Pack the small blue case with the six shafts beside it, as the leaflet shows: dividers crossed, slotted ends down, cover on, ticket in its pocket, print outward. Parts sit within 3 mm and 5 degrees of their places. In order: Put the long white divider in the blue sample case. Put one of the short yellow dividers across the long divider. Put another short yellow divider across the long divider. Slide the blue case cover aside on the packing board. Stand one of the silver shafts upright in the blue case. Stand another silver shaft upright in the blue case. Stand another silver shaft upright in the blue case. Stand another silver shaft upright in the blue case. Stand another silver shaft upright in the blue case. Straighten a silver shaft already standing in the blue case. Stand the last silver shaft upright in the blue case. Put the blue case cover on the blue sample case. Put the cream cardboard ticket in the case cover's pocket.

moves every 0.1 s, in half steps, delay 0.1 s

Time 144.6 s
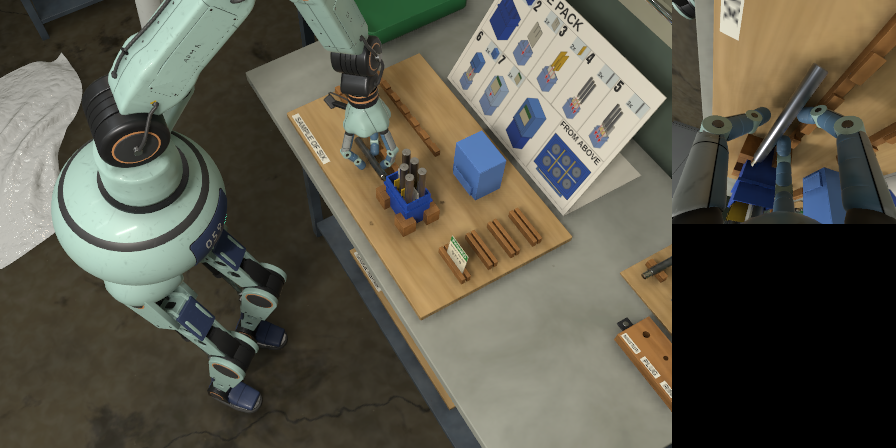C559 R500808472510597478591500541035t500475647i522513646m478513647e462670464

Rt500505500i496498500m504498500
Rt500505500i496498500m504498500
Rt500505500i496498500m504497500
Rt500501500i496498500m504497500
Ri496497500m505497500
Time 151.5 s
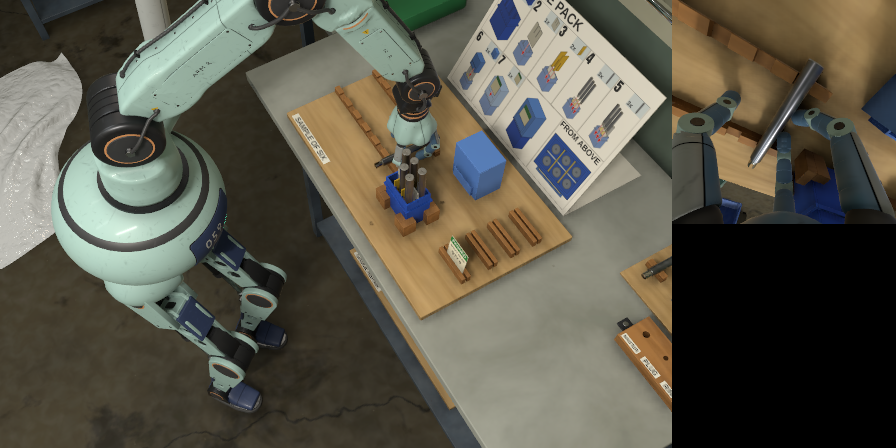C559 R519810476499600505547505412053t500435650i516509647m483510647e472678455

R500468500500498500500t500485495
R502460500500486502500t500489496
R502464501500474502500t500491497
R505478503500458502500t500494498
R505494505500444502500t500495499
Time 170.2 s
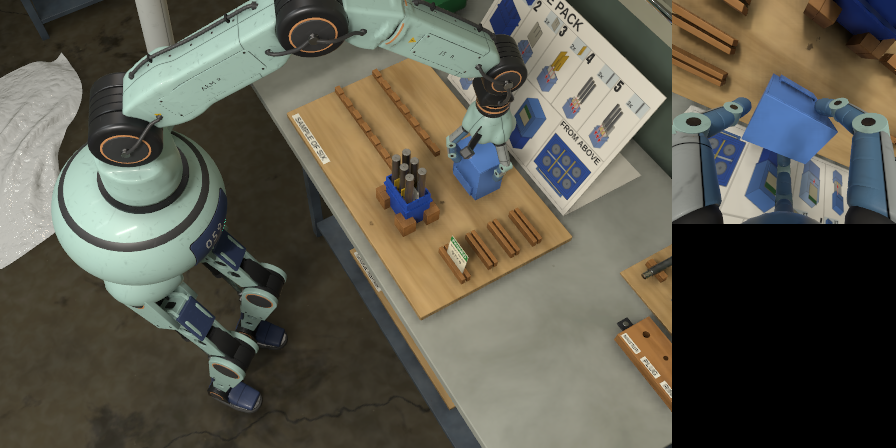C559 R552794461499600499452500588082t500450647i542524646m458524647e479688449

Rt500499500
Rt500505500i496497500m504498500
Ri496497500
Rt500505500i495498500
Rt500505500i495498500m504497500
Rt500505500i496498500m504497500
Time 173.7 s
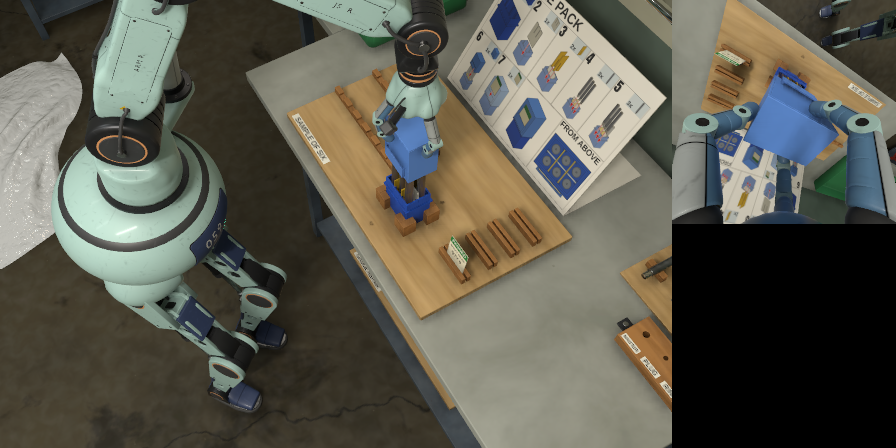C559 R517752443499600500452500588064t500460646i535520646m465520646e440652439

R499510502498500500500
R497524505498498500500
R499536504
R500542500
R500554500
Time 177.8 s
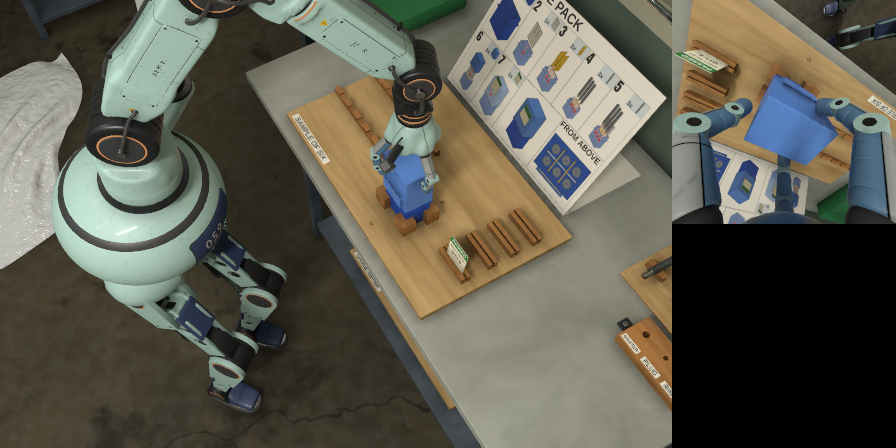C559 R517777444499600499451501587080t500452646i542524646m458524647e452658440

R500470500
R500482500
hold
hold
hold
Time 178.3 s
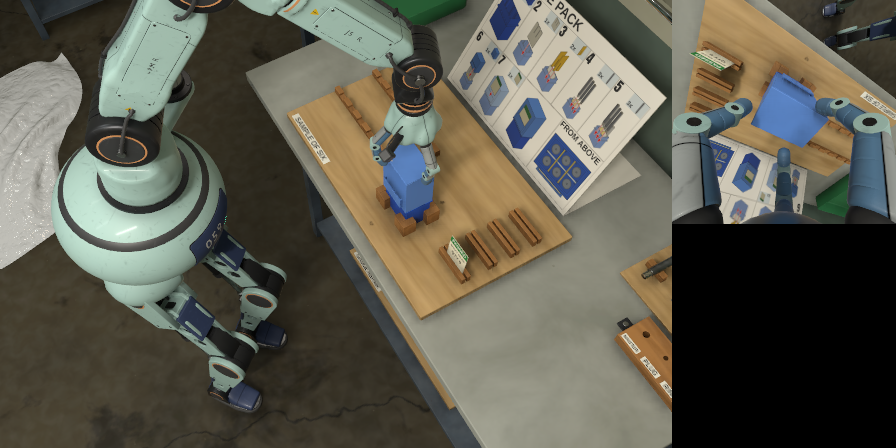C559 R517771443500600499451501587080t500452646i542524646m458524647e448656440

R506500490500512500500t500512500i490494500m510494500
R514500480500526500500
R523500468500544500500t500512500i490494500m510494500
R529498456500558500500t500512500i490494500m511494500
R532498451500564500500t500511500i490494500m511494500
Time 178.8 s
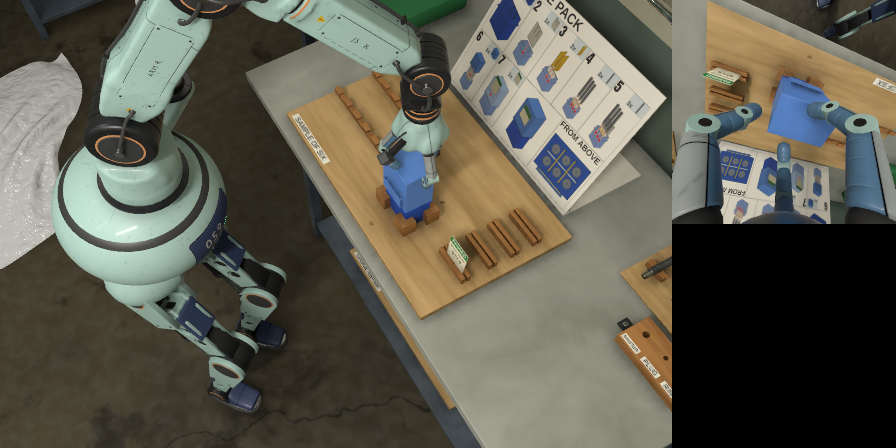C559 R520770438499600499474500596057t500464646i532518646m468518647e450657438

R532498451500564500500t500511500i490494500m511494500
R532498451500566498500t500502500i495498500m504498500
R532500451500564498500t500504499i495497498m505497498
R532500453500564500500t500504500i496498500m504498500
R530504454500564500500t500503500i496498499m504498499
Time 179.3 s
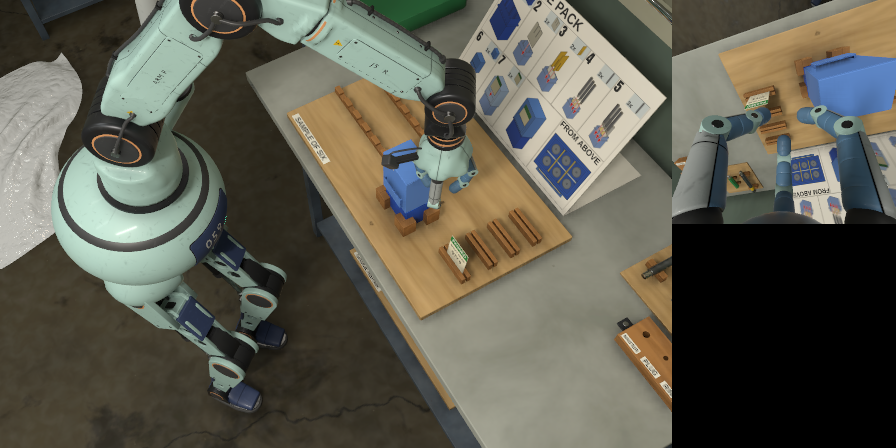C559 R529770425499600500534500594033t500475646i521512646m479512646e456662433

R531518456500566498500t500506498i493496497m508495497
R529538458500564498500t500501500i499499500m501499500
R525564467498558500500t500504498i495497498m505497498
R521580477498548500500t500499501i502501501m499501501
R515568486500534498500t500503499i496498499m505497498
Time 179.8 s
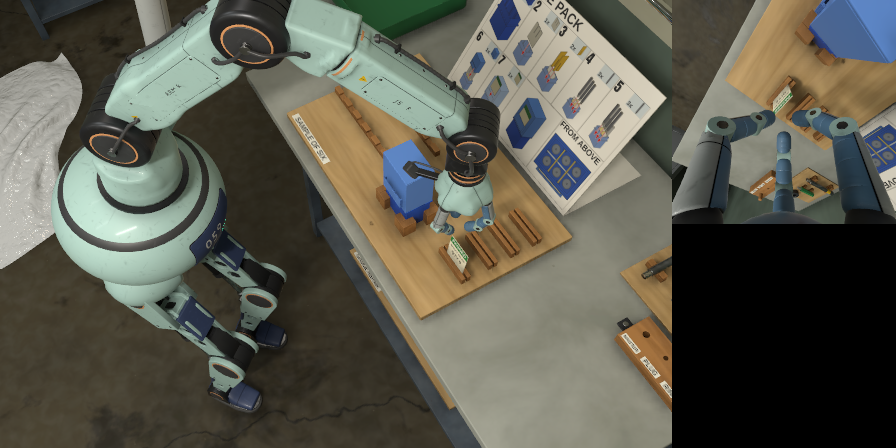C559 R537780415499600500580501560021t500481645i516509645m485509645e465670428

R508546492500520498500t500499501i501501501m499500501
R503520497500508498500t500503499i495497499m505497499
Rt500498501i503502502m495503502
Rt500498501
R500500500
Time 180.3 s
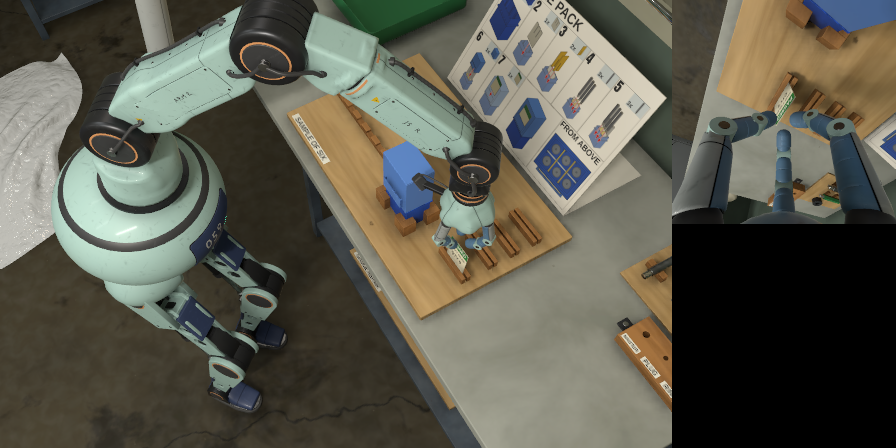C559 R538789413500600500587500549019t500481645i515509645m486508645e470676426

hold
hold
R503520503t500504500i496498500m503498500
R505538505
R505542503t500504500m504498500
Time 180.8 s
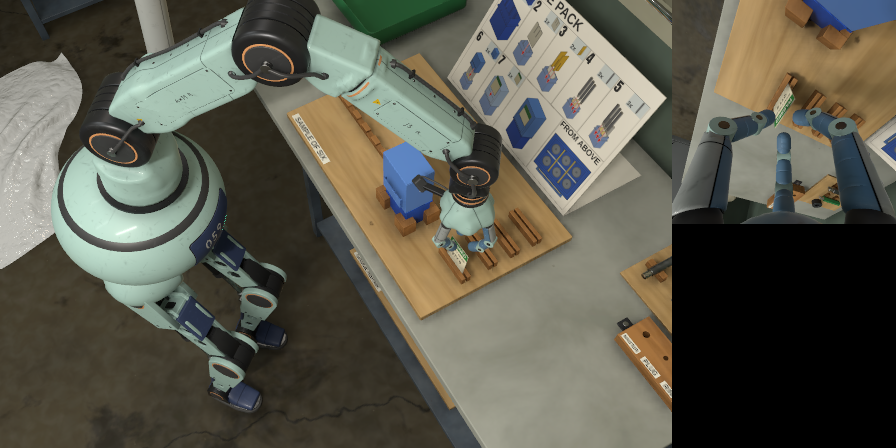C559 R539792413500600500587500549022t500481646i516510646m483510646e470677426

R502534501t500504500i496497500m504498500
R500520500t500504500i496497500m504498500
Rt500504500m504498500
Rt500504500i496498500m504498500
Rt500504500i496498500m504498500
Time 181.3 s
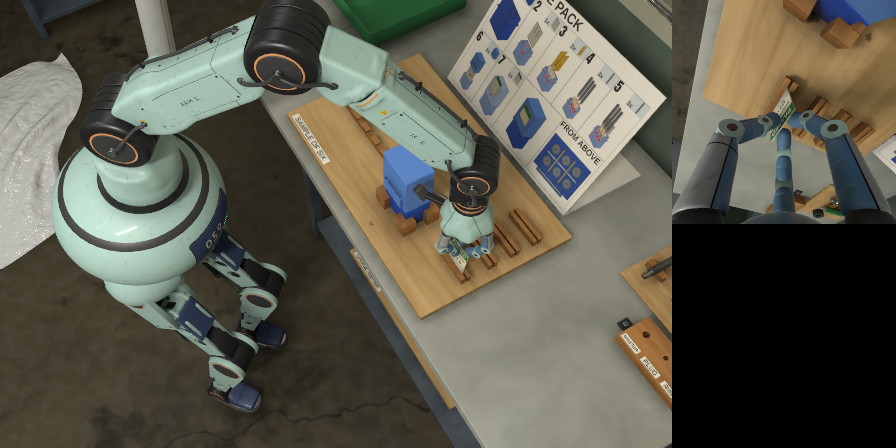C559 R539798414500600500587500549010t500487646i511506646m488507646e474681426

Rt500504500i496498500m504498500
Rt500499500i496497500m504498500
Ri496497500m504498500
Ri496497500m504497500
Rt500504499i497498498m503498498
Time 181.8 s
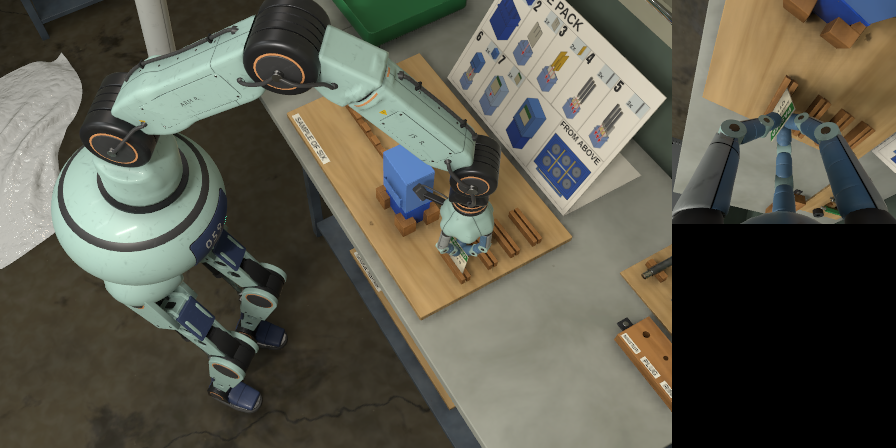C559 R539798414500600500587500549003t500487647i507504647m493504647e473681426

Rt500508497i492496494m507496495
R500496500t500512494i487493490m512494491
R500476500t500511494i486492490m513493491
R496452501t500511495
R471432501503502495500
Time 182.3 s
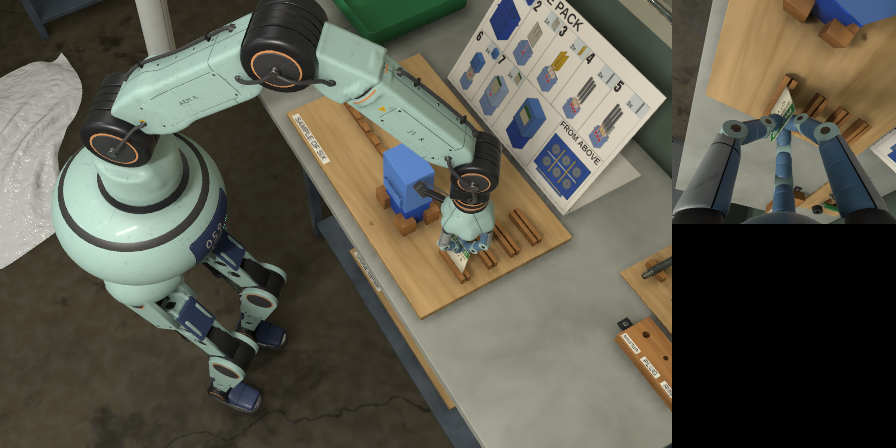C559 R539794414500600500587500549000t500490646i505503646m494503646e473680426

R445420501506502490500
R419426505509500486500
R403444515510500483500
R400458540512500481500
R410468564510500483500
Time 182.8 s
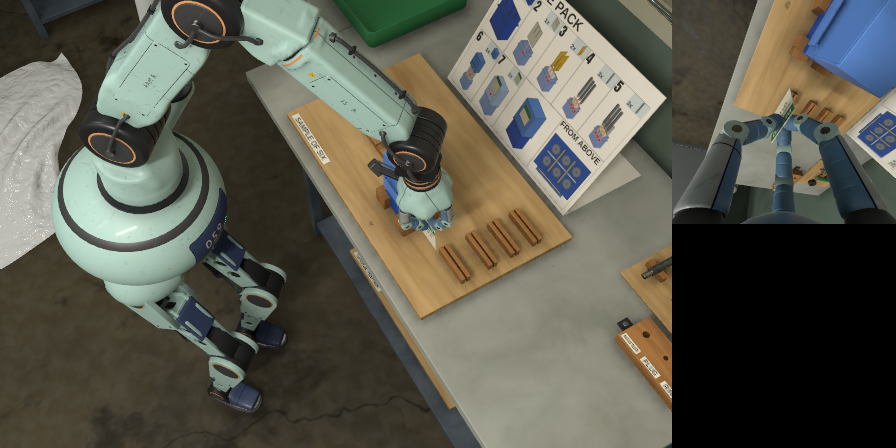C559 R520776417513599507587485548000t500491646i505503646m494503646e452660427

R427480581511500485500
R444490585509500486500
R460494567506500490500
R475496543505500495500
R489498521
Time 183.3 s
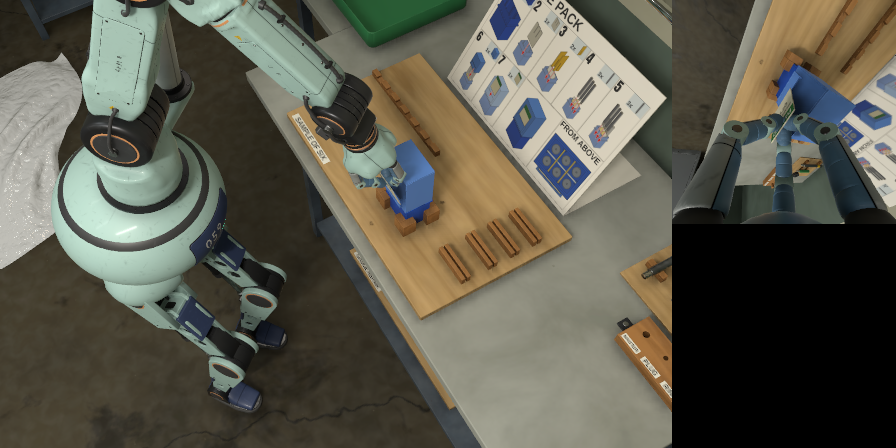C559 R504772436526596513584470546000t500491646i505503646m494503646e432648434

hold
R500500500502500500500
hold
R500500500
hold
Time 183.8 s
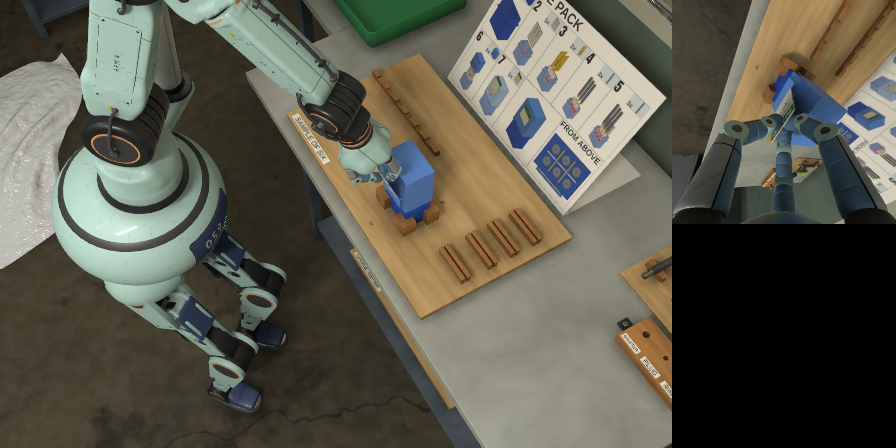C559 R504772438527595515584469545000t500491646i505503646m494503646e430648435

hold
R505504505502500500500
R508510508
R508510506
R505508505
R503508503
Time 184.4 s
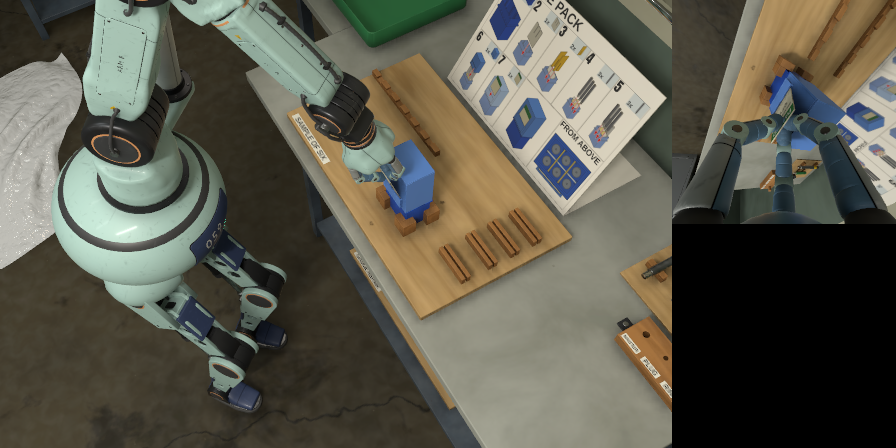C559 R505774439527595516583469545000t500491646i505503646m494503646e432649435

R502510501499500502500
R502508501
R502506501499500504500
hold
hold
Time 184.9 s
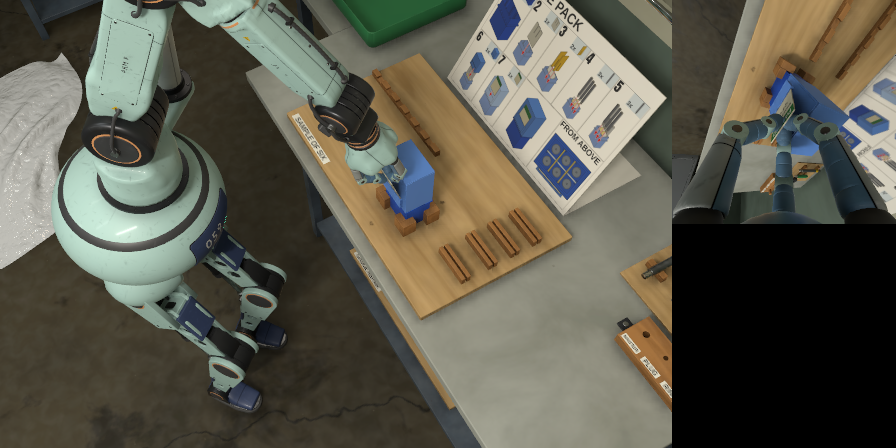C559 R506776440525596515584471545000t500491646i505503646m494503646e435650435

hold
R500500500t500505497i493496496m506496496
Rt500501500i499500500m501500500
Rt500498500i502501500m498501500
Rt500496500i504502500m497502500
Rt500494500i507503500m494503500
Rt500494500i506503500
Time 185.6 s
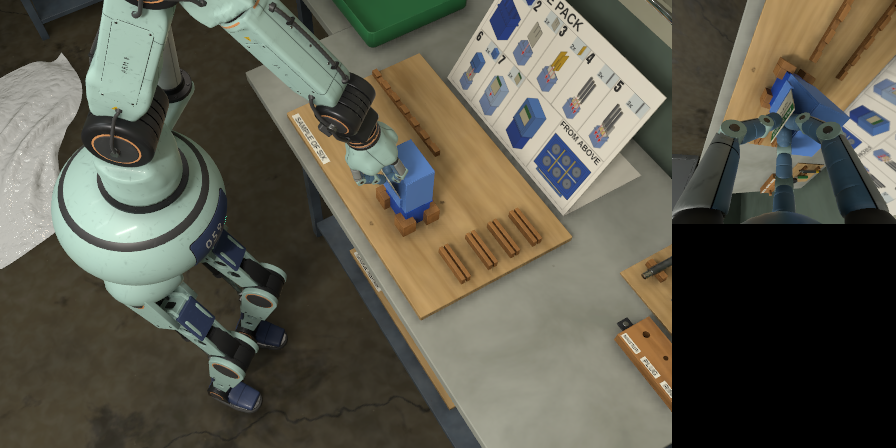C559 R506776440525596515584471545005t500487646i508505646m492505646e435650435

Rt500498500
Rm497501500
R500492500
R498480499i501501500
R491472496
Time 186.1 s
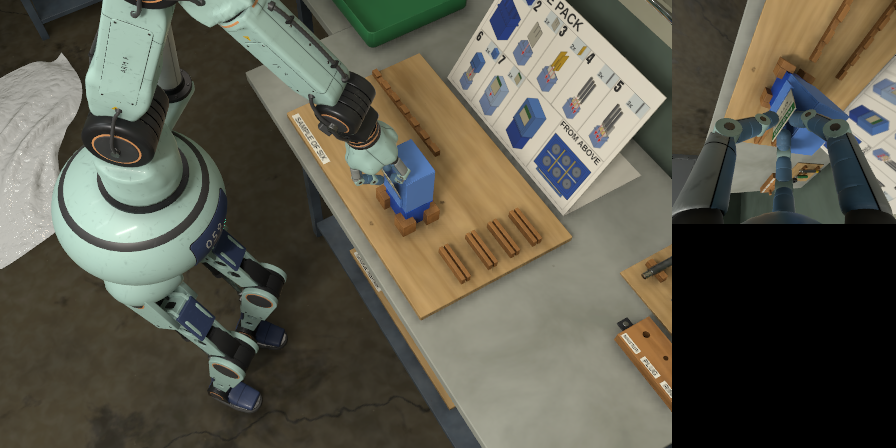C559 R506775440525596515584471545015t500484646i513507646m486507646e435649435

R479474490498500500500
R472486486
R474502488499502502500
R483508490
R493506496498500500500
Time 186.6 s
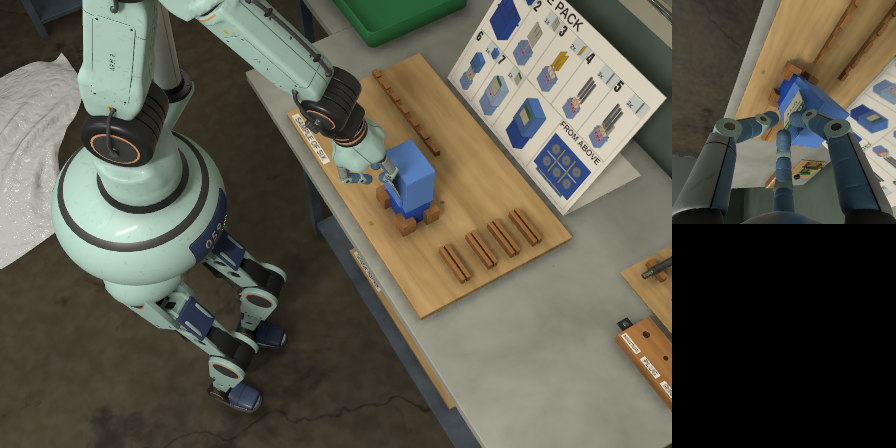C559 R500771437524596514585472545016t500484647i514508646m486508646e428647435

hold
hold
hold
hold
R500516500
R504532501501500498500
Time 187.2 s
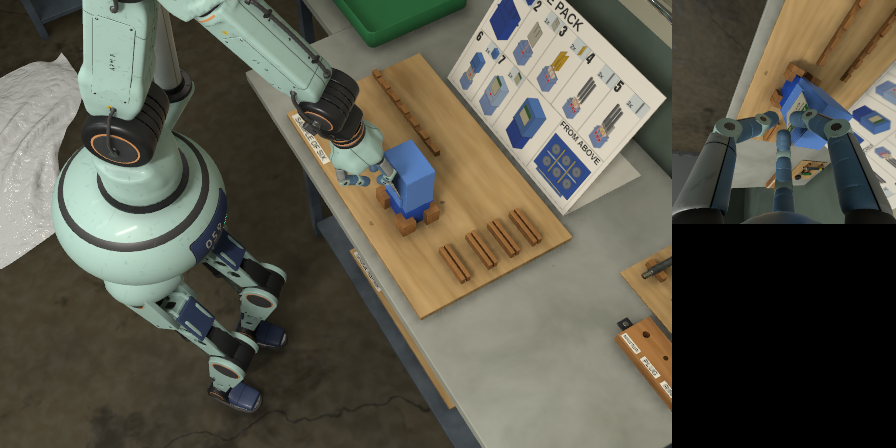C559 R499772436524596513585473545016t500484647i514508646m486508646e428647435

R512538505505498495500
R519534510506498492500
R519520510504500491500
R516508508503500493500
R512502507501500496500
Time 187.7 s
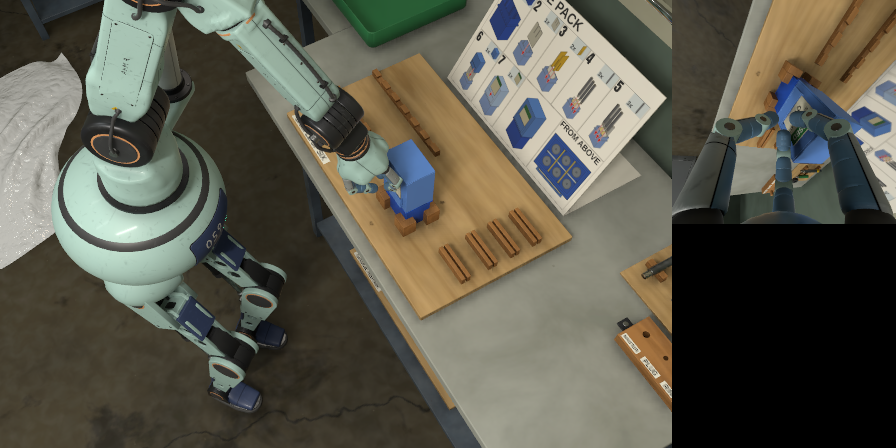C559 R503780438529594516583467545016t500484647i514508646m486508646e436650434

R512500505501500498500
hold
hold
hold
R498500500
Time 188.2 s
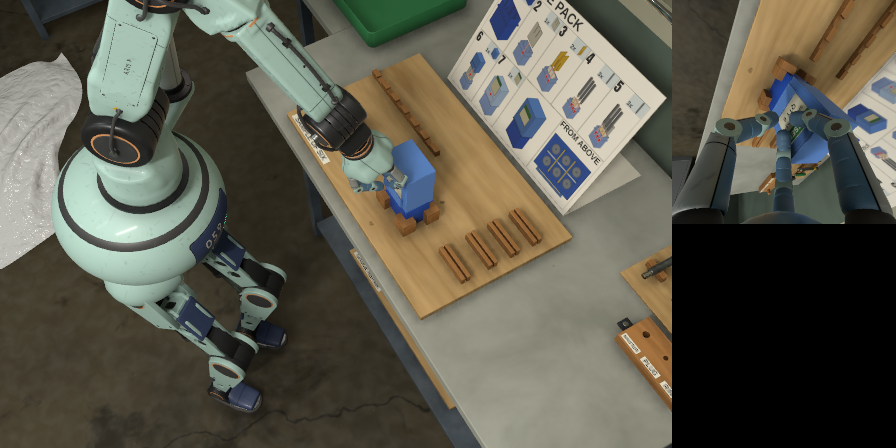C559 R505780439531594517582465545016t500484647i514508646m486508646e437651434

hold
R498500499
hold
R498500499
R498500499
R496496499
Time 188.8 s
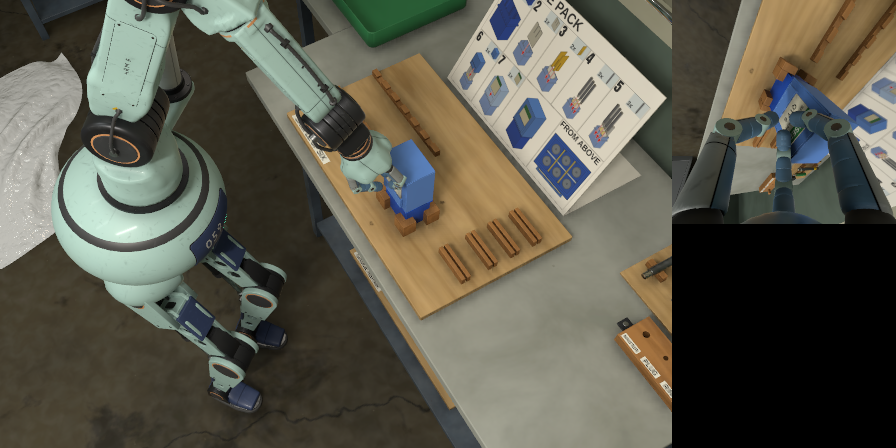C559 R505780439531594517582465545016t500484647i514508646m486508646e437650434

R493484497499500504500
R488468495496500509500
R489444496492498518500
R491426496486498526500
R494418493483500531500
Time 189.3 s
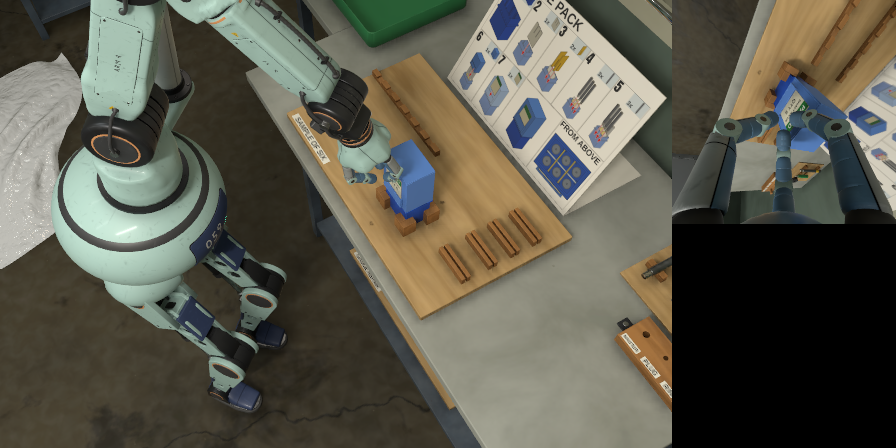C559 R502771438521597514585475547016t500484647i514508646m486508646e431648435

R497416495481500531500
R497432497486500526500
R498456499490500519500
R500478500
hold
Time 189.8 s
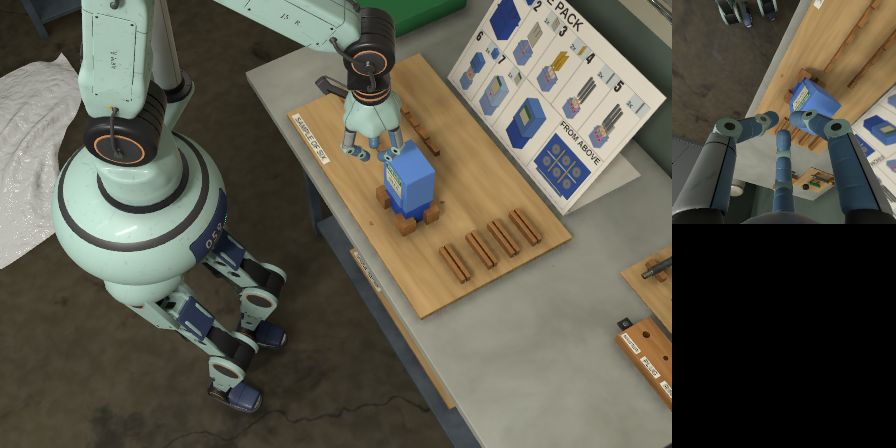C559 R500753436500600500588500548016t500484646i514508646m486508646e426646437

hold
hold
hold
hold
hold
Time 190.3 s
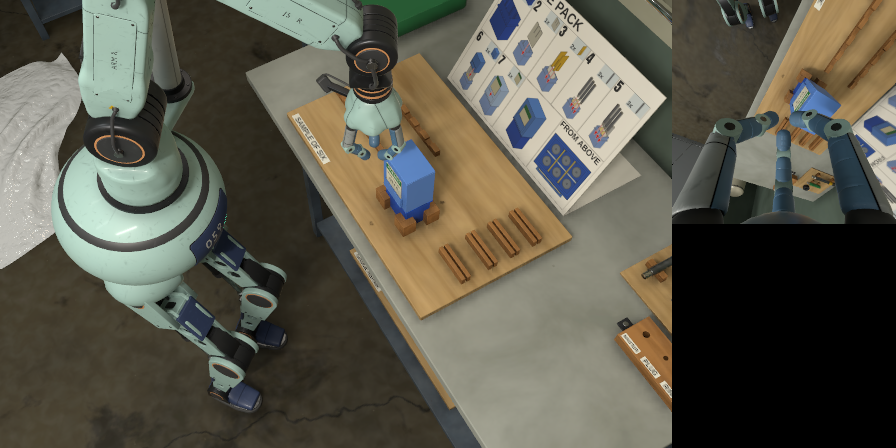C559 R500753436499600500588500548016t500484646i514508646m486508646e427646437

hold
hold
hold
hold
hold
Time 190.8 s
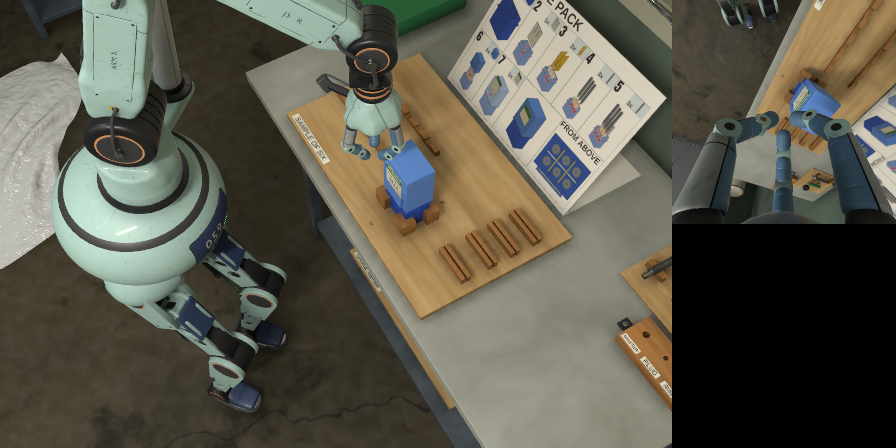C559 R500753437499600500588500548016t500484646i514508646m486508646e427646437

done
